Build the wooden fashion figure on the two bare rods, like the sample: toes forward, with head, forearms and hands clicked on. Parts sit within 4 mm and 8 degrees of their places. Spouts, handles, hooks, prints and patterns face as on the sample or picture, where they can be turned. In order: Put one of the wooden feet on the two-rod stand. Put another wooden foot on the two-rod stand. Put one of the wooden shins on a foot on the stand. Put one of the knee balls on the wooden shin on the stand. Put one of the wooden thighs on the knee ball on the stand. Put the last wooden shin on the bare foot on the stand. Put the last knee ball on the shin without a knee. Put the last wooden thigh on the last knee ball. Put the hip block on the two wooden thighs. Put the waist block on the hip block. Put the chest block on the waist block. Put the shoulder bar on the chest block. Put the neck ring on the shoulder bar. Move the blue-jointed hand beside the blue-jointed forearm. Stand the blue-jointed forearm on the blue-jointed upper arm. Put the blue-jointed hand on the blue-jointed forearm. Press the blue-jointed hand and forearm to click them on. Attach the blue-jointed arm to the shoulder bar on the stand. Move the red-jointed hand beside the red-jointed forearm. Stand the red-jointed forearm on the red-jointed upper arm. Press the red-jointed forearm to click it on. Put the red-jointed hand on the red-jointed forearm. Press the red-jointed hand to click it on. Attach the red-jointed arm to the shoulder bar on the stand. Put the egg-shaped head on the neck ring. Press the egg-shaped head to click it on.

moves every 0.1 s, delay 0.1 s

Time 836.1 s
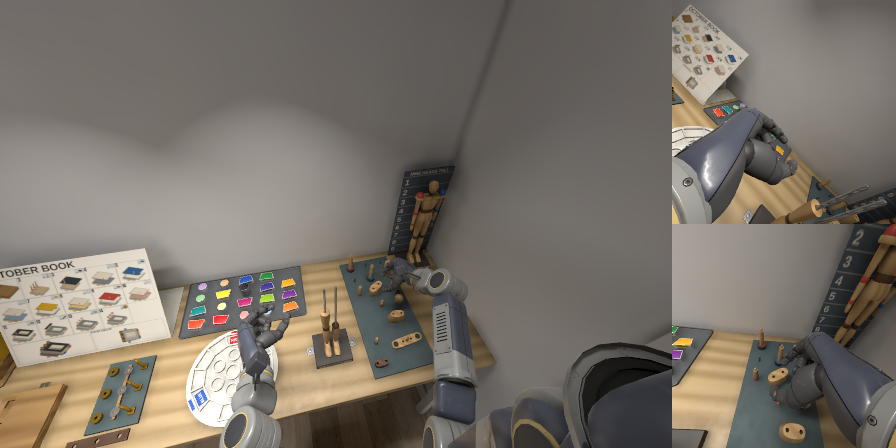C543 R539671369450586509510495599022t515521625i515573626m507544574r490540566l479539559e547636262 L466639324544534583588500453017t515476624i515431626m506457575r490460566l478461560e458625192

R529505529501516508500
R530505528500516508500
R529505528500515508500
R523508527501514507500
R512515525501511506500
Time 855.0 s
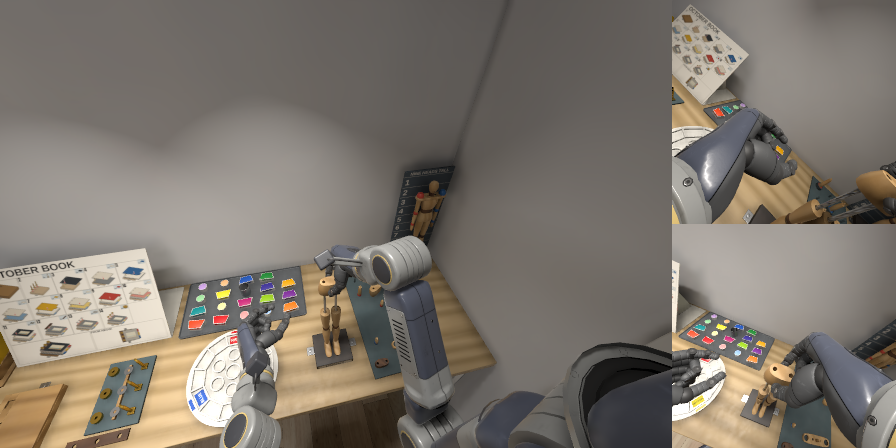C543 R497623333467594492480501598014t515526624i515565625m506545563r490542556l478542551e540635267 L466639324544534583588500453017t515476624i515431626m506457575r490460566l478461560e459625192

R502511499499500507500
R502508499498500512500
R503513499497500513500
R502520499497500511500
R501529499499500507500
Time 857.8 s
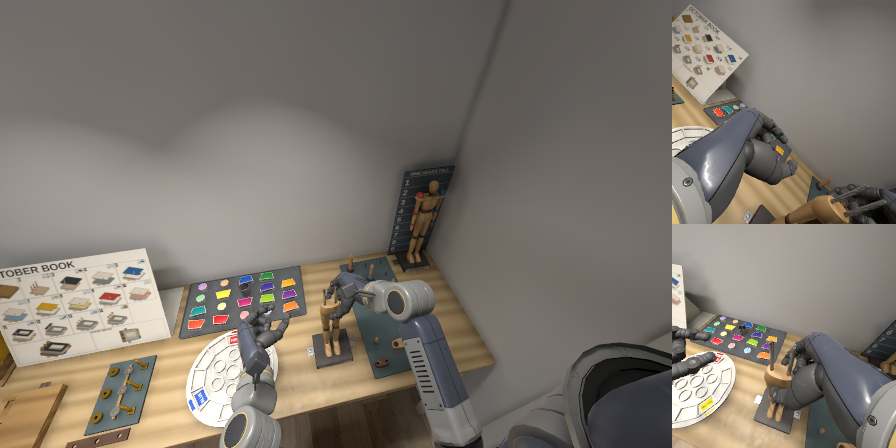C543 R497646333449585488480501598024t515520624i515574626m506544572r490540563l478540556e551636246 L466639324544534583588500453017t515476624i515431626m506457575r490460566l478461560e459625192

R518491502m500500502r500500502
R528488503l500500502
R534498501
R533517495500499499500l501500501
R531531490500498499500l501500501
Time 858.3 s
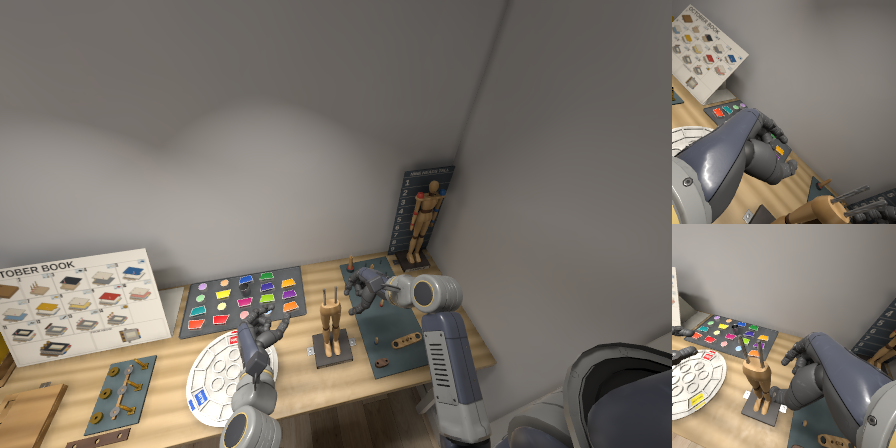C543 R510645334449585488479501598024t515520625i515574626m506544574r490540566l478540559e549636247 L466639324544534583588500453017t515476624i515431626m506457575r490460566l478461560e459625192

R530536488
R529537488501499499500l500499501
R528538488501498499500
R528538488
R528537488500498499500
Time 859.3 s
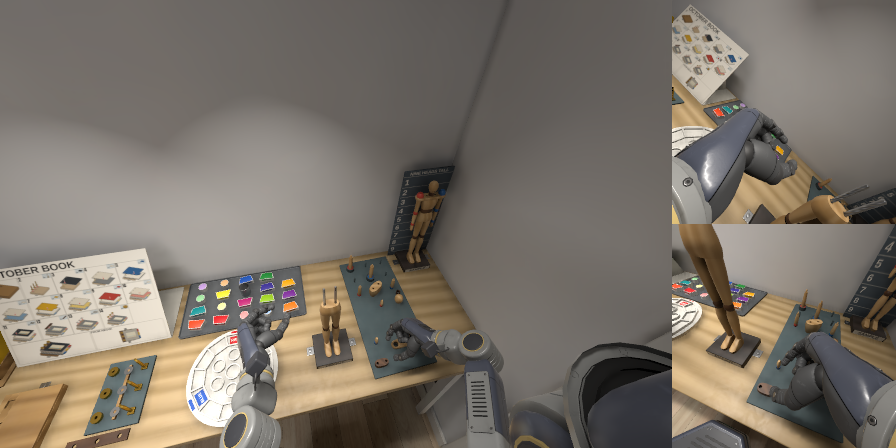C543 R540686323451586487474500597024t515520625i515574626m506544574r490540566l478539560e550634233 L466639324544534583588500453017t515476624i515431626m506457575r490460566l478461560e458625192

R496521495
R495512497
hold
hold
hold
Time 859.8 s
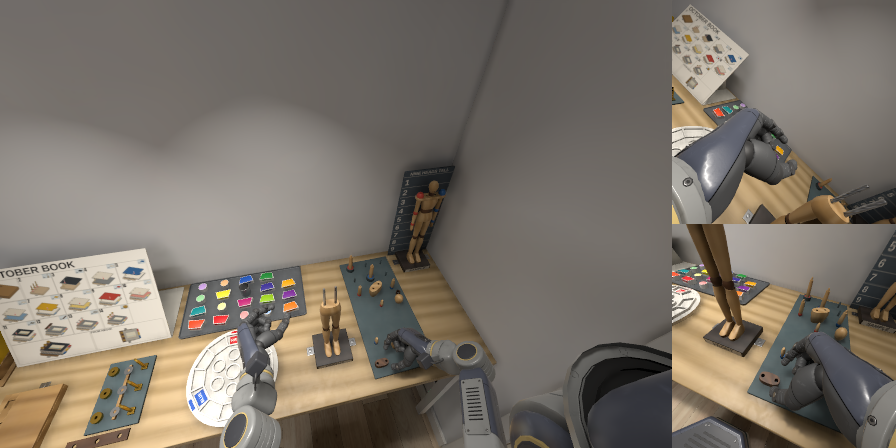C543 R539694321452587486473500596024t515520625i515574626m506544574r490540566l478539560e550634233 L466639324544534583588500453017t515476624i515431626m506457575r490460566l478461560e458625192

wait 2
R497504499t500503499i501496499
R494510499t500509498i501490498m500500498r500500498l501500498
R492515498501500500500t500503500i500496500m499500500r500500499l501500500
R490516498t500507499i500493499m500500498r500500498l500501498
R492514497t499497501i499504501m500500501r500500501l500500501
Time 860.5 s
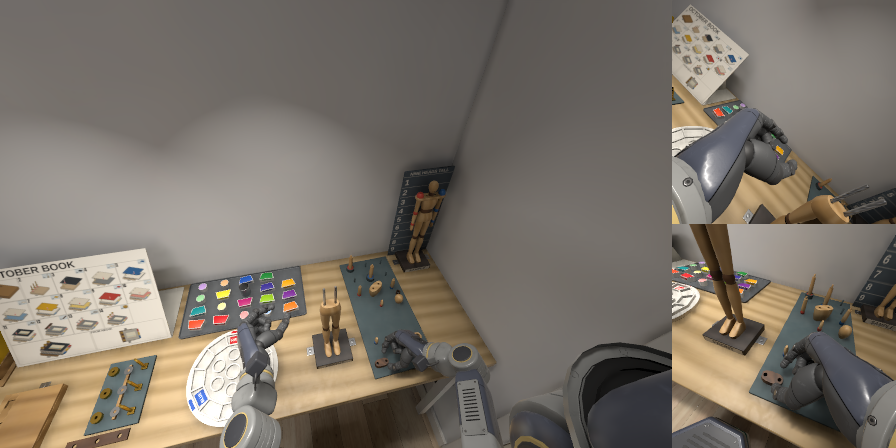C543 R537698321452587487473500596014t515526623i516567624m506544573r490540565l479539559e550634232 L466639324544534583588500453017t515476624i515431626m506457575r490460566l478461560e458625192

R494509498t500497501
R497504498
hold
hold
hold
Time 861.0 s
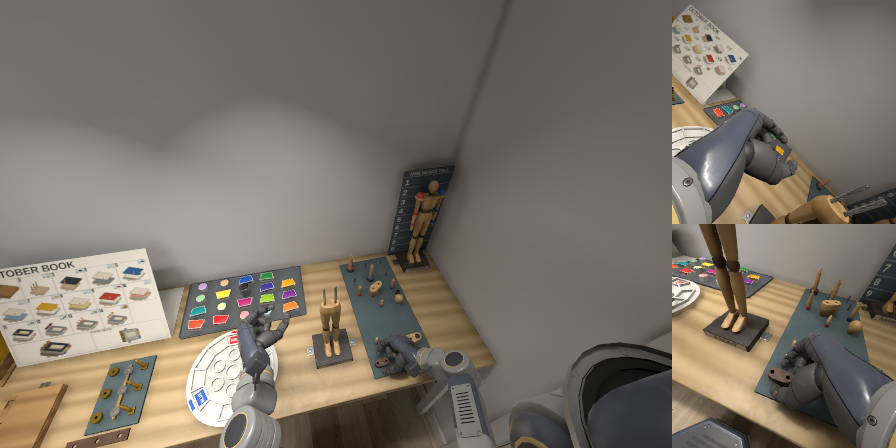C543 R534702320452587487473500596019t515523625i515571625m506544574r490540566l479539560e550634232 L466639324544534583588500453017t515476624i515431626m506457575r490460566l478461560e458625192

Rt500507500i500495500
hold
Ri500494500
Rt500505500i501494500
Rt500505500i501494500
Rt500501499i500498499
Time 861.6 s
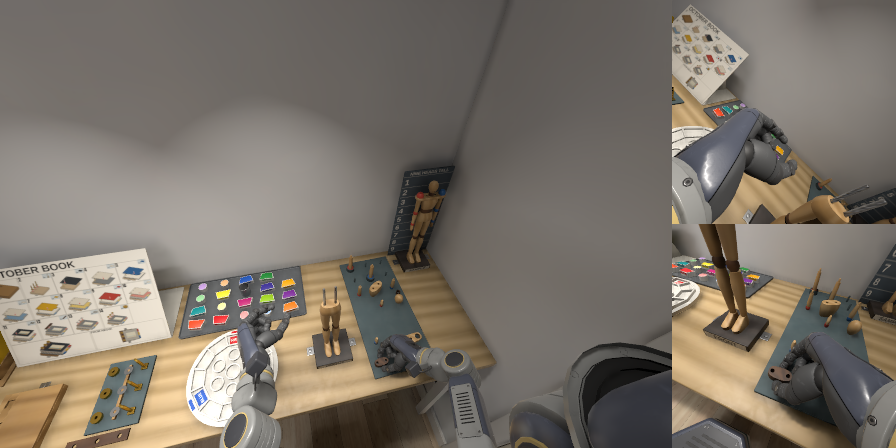C543 R534702320452587487473500596009t515530625i515565626m506544574r490540566l479539560e550633232 L466639324544534583588500453017t515476624i515431626m506457575r490460566l478461560e458625192

Rt500506498i500493498m500500499r500500499l500500499
Rt501512496i502488496m500500497r500500497l501500497
Rt501515495i502486495
Ri502487496m500500497r500500497
R499495500t501515496i502486496m500500497r500500497l501500497
R499488500m500500497
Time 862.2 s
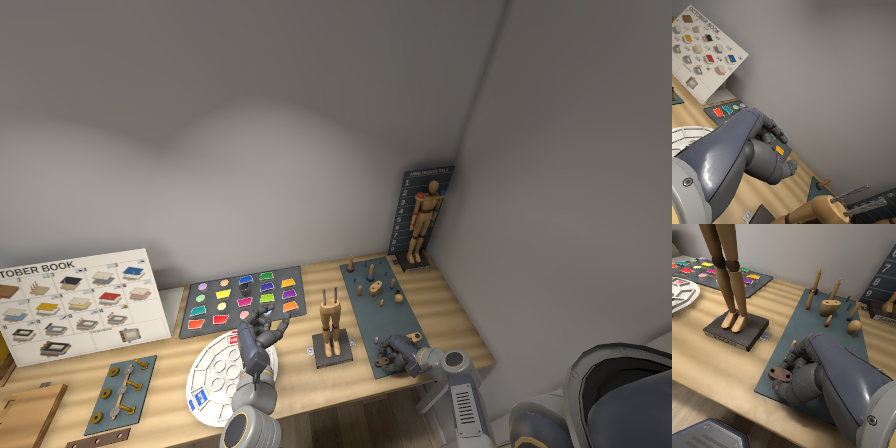C543 R534702320452587487473500596007t515531624i515563625m507544571r490540563l479539557e550634232 L466639324544534583588500453017t515476624i515431626m506457575r490460566l478461560e458625192

R498478500t501514496m500500497r500500497
R495467501m500500497r500500497l500500498
R491458502
R487454503500501500500m500500497r500501498l500501498
R485452504
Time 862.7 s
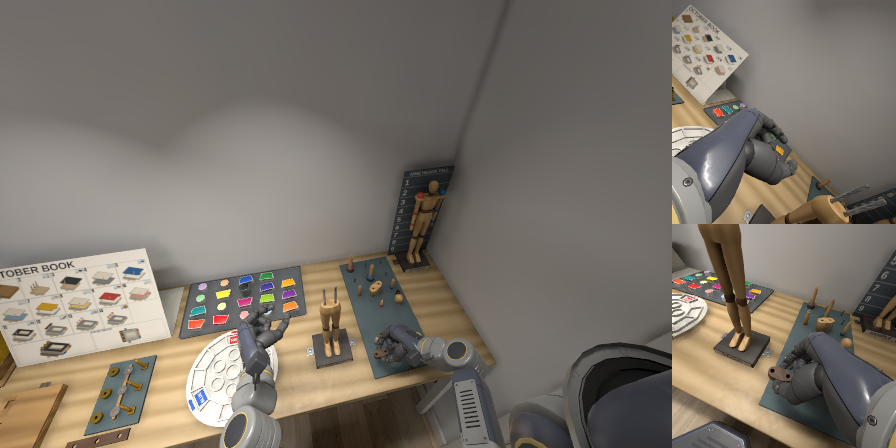C543 R531686321452587487474500596007t515531624i515563626m507544566r490539559l479539553e551632229 L466639324544534583588500453017t515476624i515431626m506457575r490460566l478461560e458625192

R484452504m500500497r500501498
R484453505500501500500
R484453505m500501498r499501499l500501499
R485452505
R485452505500501501500
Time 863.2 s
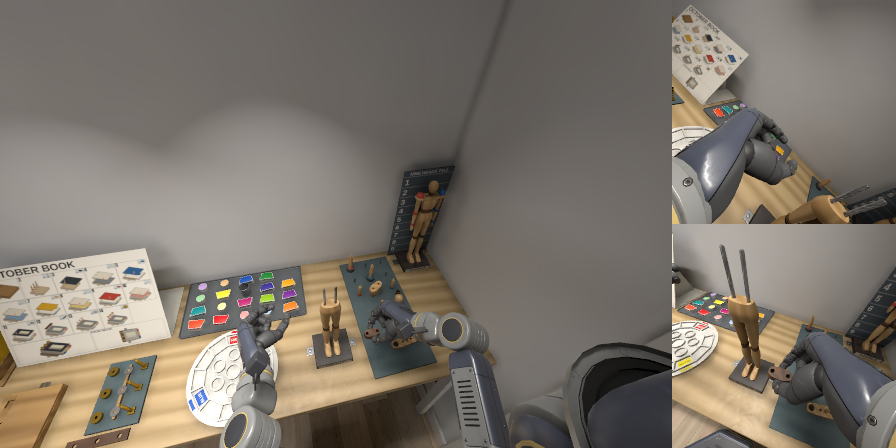C543 R523660324452587488476500597008t515531624i515563626m507545563r490541557l479540552e552632229 L466639324544534583588500453017t515476624i515431626m506457575r490460566l478461560e458625192

R484453505r500502499l500501499
R484453505
R485452505499501500500
R485452505
R483454505
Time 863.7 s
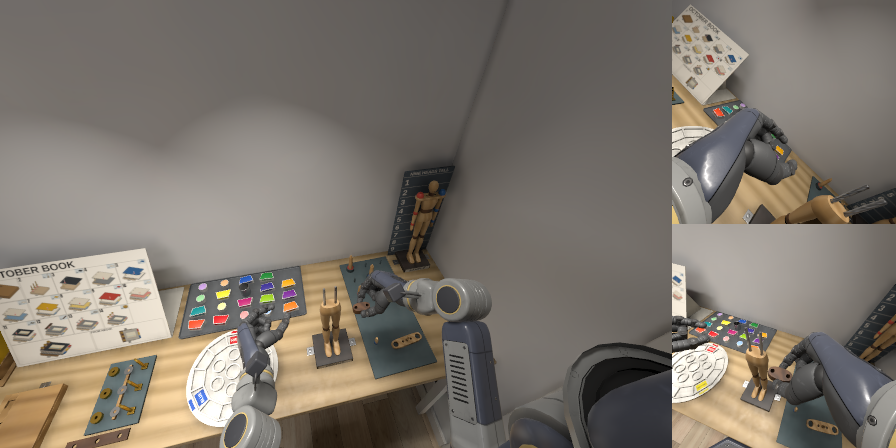C543 R515634327452587489478500597008t515531624i515563626m507545563r490543556l478542551e550636244 L466639324544534583588500453017t515476624i515431626m506457575r490460566l478461560e458625192

R481457506500500500500
R476467507
R470481509500501500500
R471492509
R479499506
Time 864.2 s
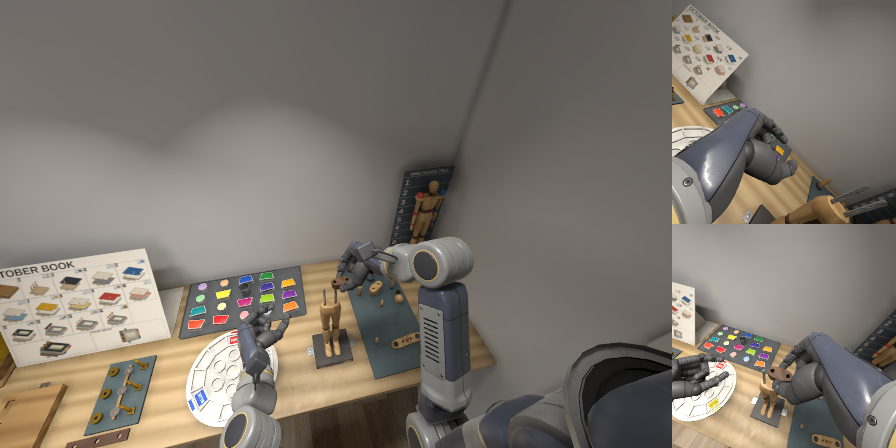C543 R502617332452587489479500598008t515531624i515563626m507545562r490543556l478542551e542635266 L466639324544534583588500453017t515476624i515431626m506457575r490460566l478461560e459625192

R488502503
hold
hold
R500500499
hold
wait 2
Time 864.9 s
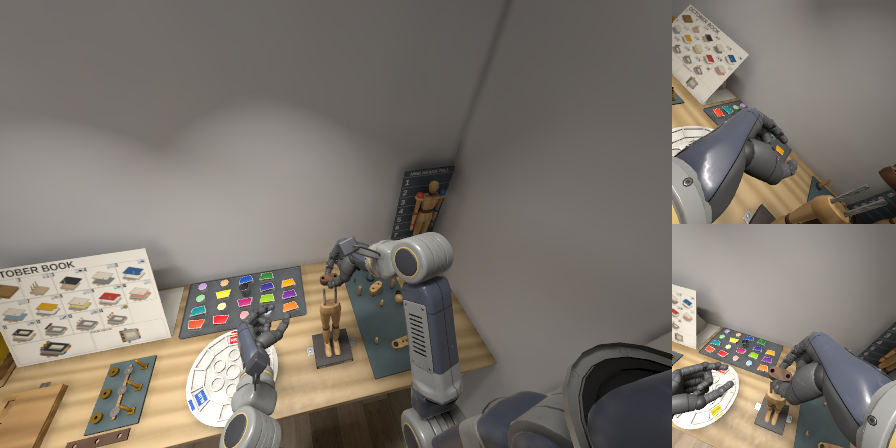C543 R497617334452587489479500598008t515531624i515563626m507545562r490543556l478542551e541634268 L466639324544534583588500453017t515476624i515431626m506457575r490460566l478461560e459625192

R501506498501499501500
R502511497
R502511497501500500500
R501508498
R500506499
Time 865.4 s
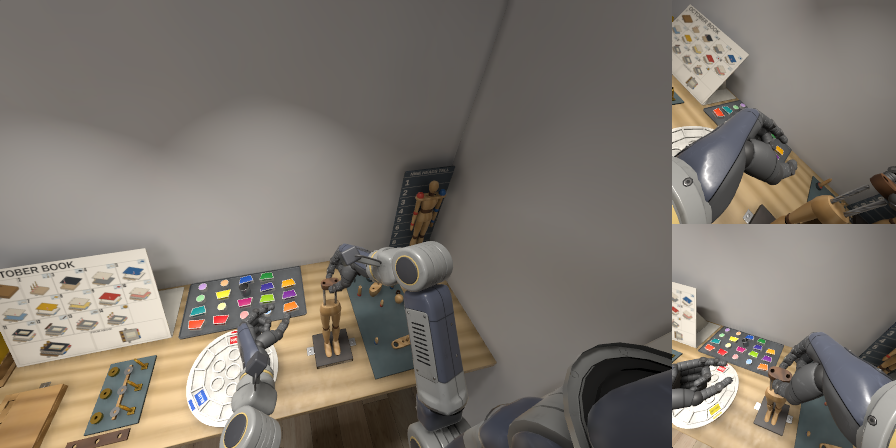C543 R498621333451587490478499598008t515531624i515563626m507545562r490543556l478542551e543635264 L466639324544534583588500453017t515476624i515431626m506457575r490460566l478461560e459625192

R500506499t502514496
R500506499
R500505499
R500503498
hold
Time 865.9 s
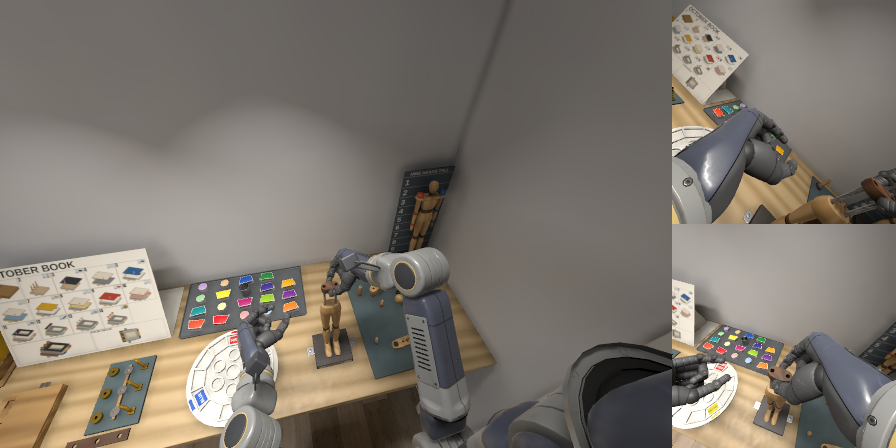C543 R497625333451587490478499598008t516531624i515563626m507545562r490543556l478542551e544636260 L466639324544534583588500453017t515476624i515431626m506457575r490460566l478461560e459625192

hold
hold
R500505499
R500513499
R500522499
R500527499
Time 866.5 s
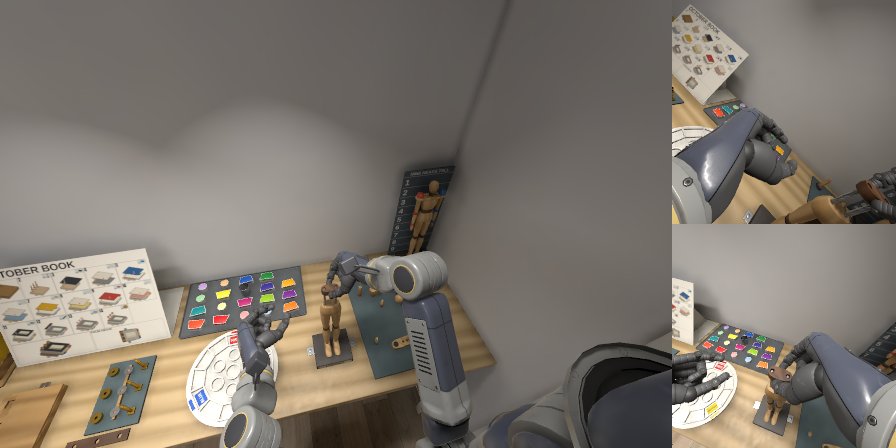C543 R497628333451587490478499598008t516531624i515563625m507545562r490543556l478542551e546636258 L466639324544534583588500453017t515476624i515431626m506457575r490460566l478461560e459625192

R500524499
R500518498
R500512498
R500507499
hold
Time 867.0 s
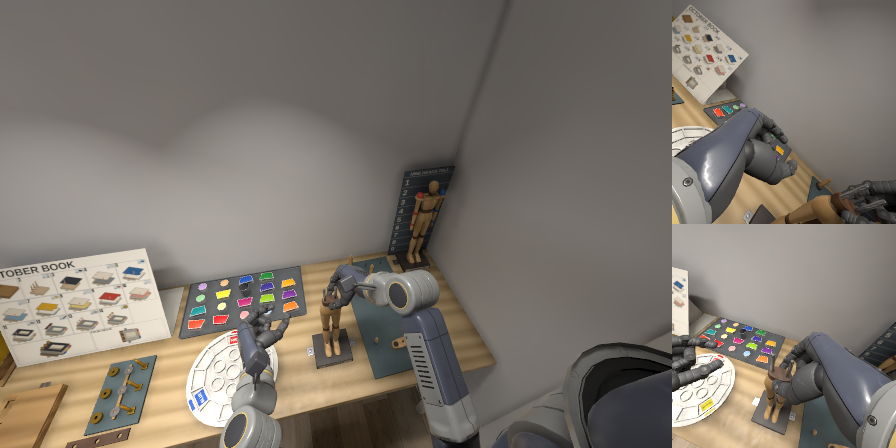C543 R497639333451587490478499598008t516531624i515563626m507545562r490543556l478542551e549636250 L466639324544534583588500453017t515476624i515431626m506457575r490460566l478461560e459625192

R500500499
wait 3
Rt501511497i501489497
Rt500504499i500496499
Rt500499500i500501500
Rt500498500i500502500
Rt500497500i500503500
Rt500496500i500504500
Rt500489500i500511500m500499505r500500503l500499504
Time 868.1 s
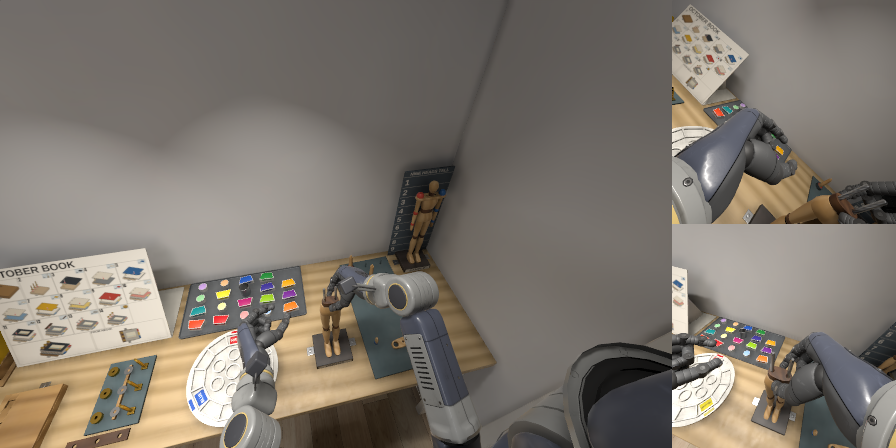C543 R497640333451587490478499598012t516528624i515565626m507545562r490543556l478542551e549636249 L466639324544534583588500453017t515476624i515431626m506457575r490460566l478461560e459625192

Rm500499506r500499504l500499503
Rt499492500m500500506r500498507l501498506
Rt499497500m499500506r500499504l500500503
Rm499500505r500501503l500500503
Rm500499504r500500502l500500502
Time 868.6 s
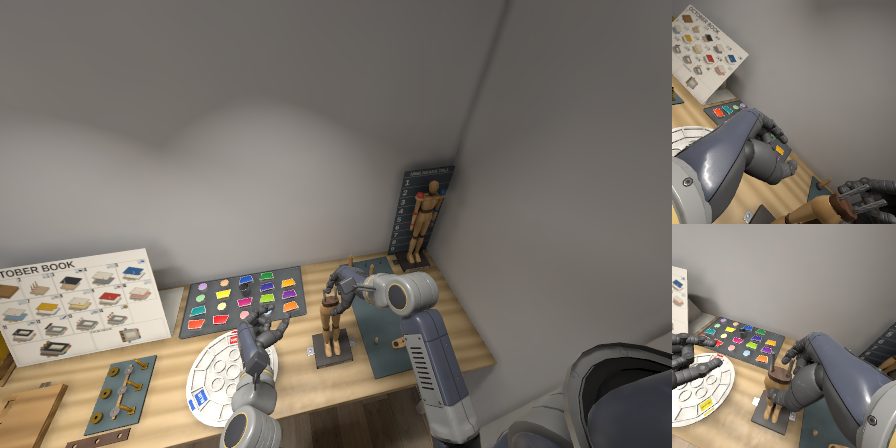C543 R497640333451587490478499598028t515518625i515576626m507544570r490541562l479540556e549636249 L466639324544534583588500453017t515476624i515431626m506457575r490460566l478461560e459625192

R501499499m500500503
R506496500
R514492502m500500501r500499502l500500501
R524489506500499500500
R531490510501498499500
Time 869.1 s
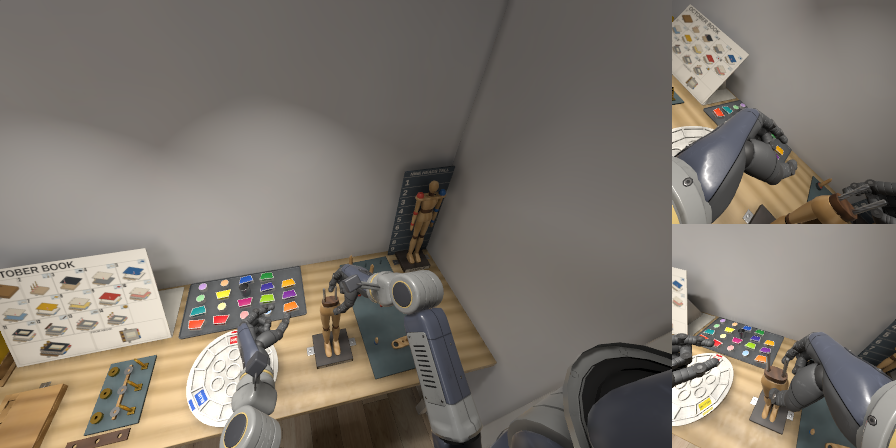C543 R500638334451587490478499598028t515517625i515576626m506544574r490541564l478540558e549636250 L466639324544534583588500453017t515476624i515431626m506457575r490460566l478461560e459625192

R529504519502495496500l501499501
R523521527503491493500
R519530530504489492500
R518531531504490492500
R518532531504490492500
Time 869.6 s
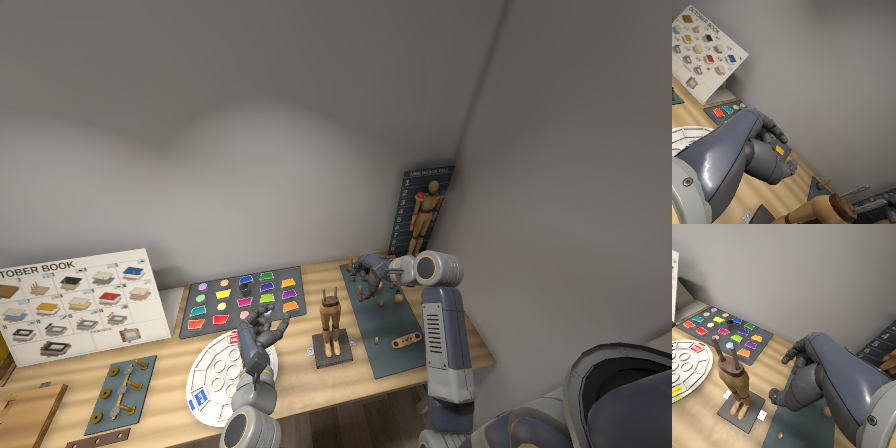C543 R514644345460591488466497594028t515517625i515576626m506543574r490540566l479539560e545636260 L466639324544534583588500453017t515476624i515431626m506457575r490460566l478461560e458625192

R518532531505489492500
R519531530505489492500e495494526
R519531530505490491500
R517532530505490491500
R517532530505489492500
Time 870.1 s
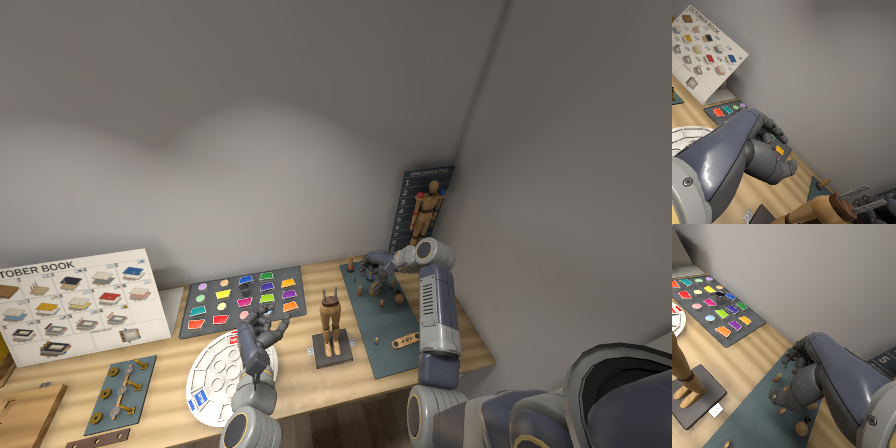C543 R525662363476596489447497585028t515517625i515576626m506543574r490540566l479539560e543633274 L466639324544534583588500453017t515476624i515431626m506457575r490460566l478461560e458625192

R518532530505489492500
R517532528505490492500
R512533520504493494500
R507533512502496496500
R503527505501498497500
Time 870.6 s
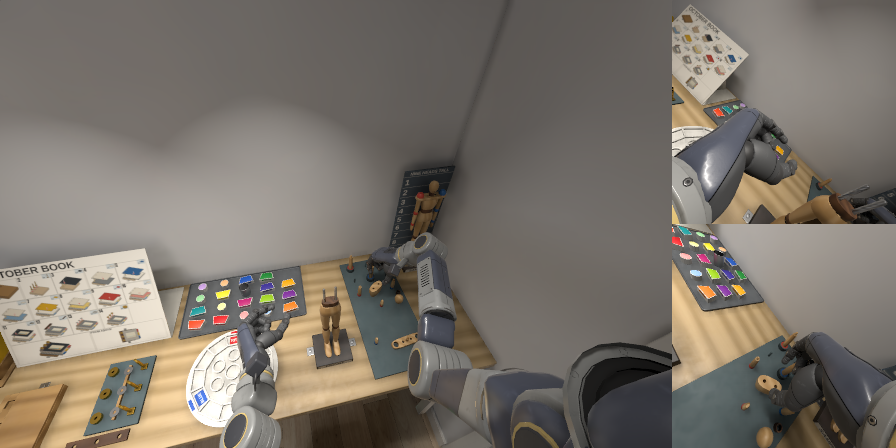C543 R534680378491599493432499573028t515517625i515576626m506543574r490540566l479539560e546627289 L466639324544534583588500453017t515476624i515431626m506457575r490460566l478461560e458624191

R500517500
R499508498
R499502498501500500500
hold
hold
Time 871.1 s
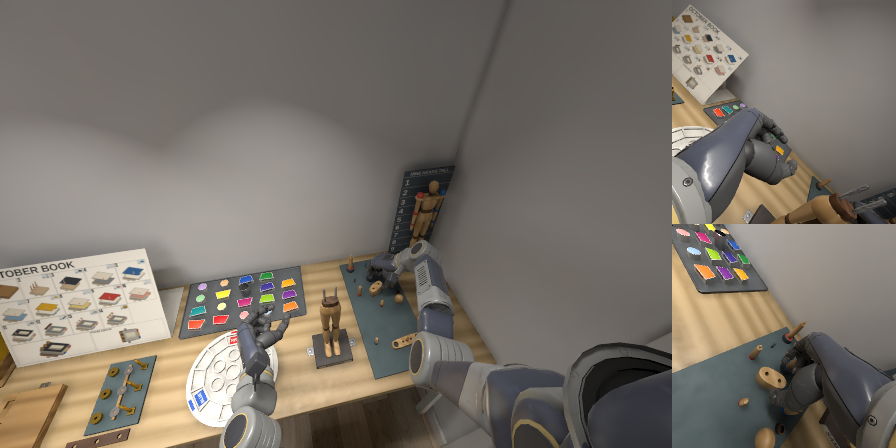C543 R535689380494600494431500572028t515517625i515576626m506543574r490540566l479539560e546625292 L466639324544534583588500453017t515476624i515431626m506457575r490460566l478461560e459624191

hold
R499504499
R499509500
R499513500
R499516498
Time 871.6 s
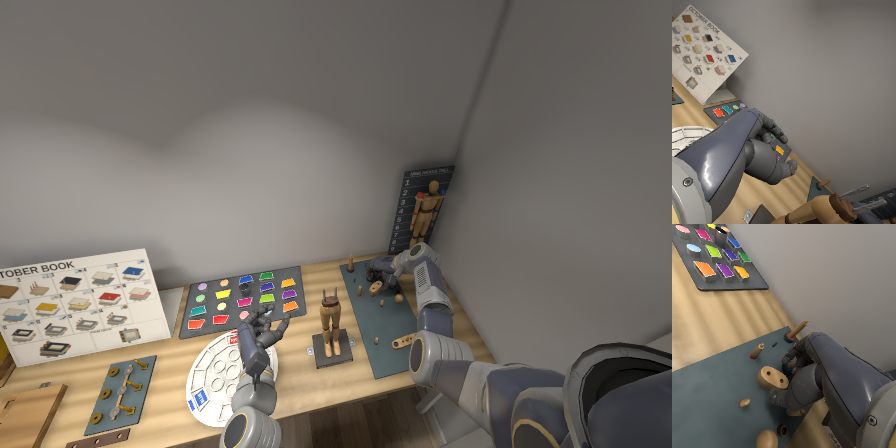C543 R535692380494600494431500572028t515517625i515576626m506543574r490540566l479539560e547625293 L466639324544534583588500453017t515476624i515431626m506457575r490460566l478461560e459624191

R499514498
R499509498
hold
hold
hold
